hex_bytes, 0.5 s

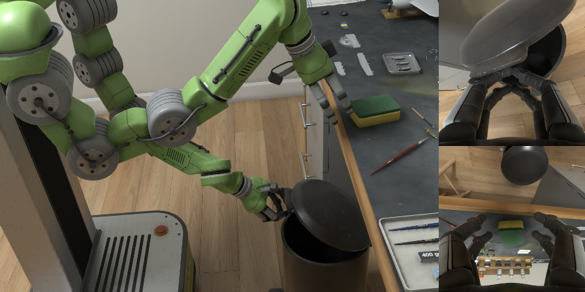R 177 592 936, 41 91 7, -15 -1 99, 79, tips 18 -50 147, 18 45 147, -18 45 147, -18 -45 147. L 65 982 1023, 65 74 17, -26 42 -87, 0, tips 18 7 146, 18 -6 146, -18 -6 146, -18 6 146. Camera 1409, -7 59 81, 99 11 0

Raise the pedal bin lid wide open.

3F67F081D7EB6D179C5C580080080080081C7FD80081C7FD8007E47FDD1058190C91AB2B9EEFFF800800800800800800800800800800800800
